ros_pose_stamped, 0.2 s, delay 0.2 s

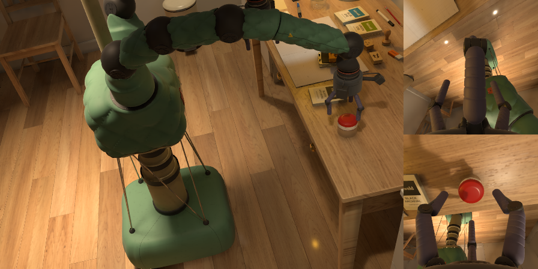R 687 -342 94, 0 0 -100, 38 -92 0, 90. L 492 -55 228, 0 0 -100, 0 -100 0, 102. Camera 249 -1359 1080, -2 73 -68, 97 -14 -18
right_pose: {position: {x: 0.6865, y: -0.3415, z: 0.0940}, orientation: {x: 0.981, y: 0.196, z: 0.001, w: 0.001}}
right_gripper: {position: 0.0895}
left_pose: {position: {x: 0.4922, y: -0.0550, z: 0.2282}, orientation: {x: -1.000, y: 0.000, z: 0.001, w: 0.001}}
left_gripper: {position: 0.1020}

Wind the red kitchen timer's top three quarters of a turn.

right_pose: {position: {x: 0.6404, y: -0.3309, z: 0.1551}, orientation: {x: 0.981, y: 0.196, z: -0.001, w: -0.001}}
left_pose: {position: {x: 0.4921, y: -0.0551, z: 0.2282}, orientation: {x: -1.000, y: 0.000, z: 0.000, w: 0.000}}
